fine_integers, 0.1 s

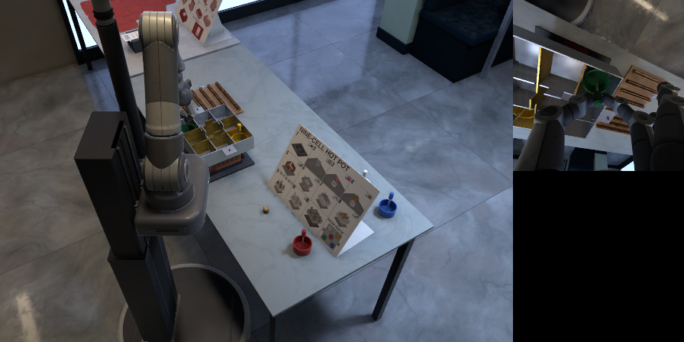R 31 516 1009, 5 16 -99, -78 63 6, 13, tips 0 -20 176, 30 106 171, 0 16 178, -30 108 170. Base. Camera 334 -921 2199, -1 69 -73, 100 1 0
3123,51615,100865,-12961,27273,1787,1308,0,-2031,17561,3034,10648,17114,0,1607,17834,-3034,10822,17014,0,0,0

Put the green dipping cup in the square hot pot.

3123,51614,100901,-12960,27272,1791,1891,0,-2431,17461,3034,10788,17061,0,1907,17734,-3034,10905,16946,28,0,-2
